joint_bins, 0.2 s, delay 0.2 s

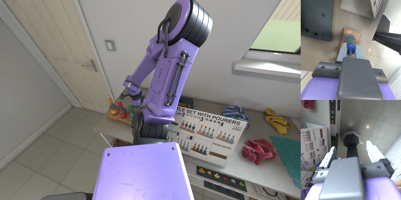R joints 143 19 59 83 104 110 -166, 483 -73 433, 0 0 -100, 0 -100 0, 94. L joints 158 18 -104 141 66 -56 -153, 41 488 191, 20 -7 -98, -34 -94 0, 25. Torso joints 826. Base. Head 85 46. Camera 57 81 703, 6 69 -72, 100 -9 0

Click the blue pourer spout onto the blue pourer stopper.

128 128 128 128 128 128 128 255 128 128 128 128 128 128 128 110 128 128 128 128 128 128
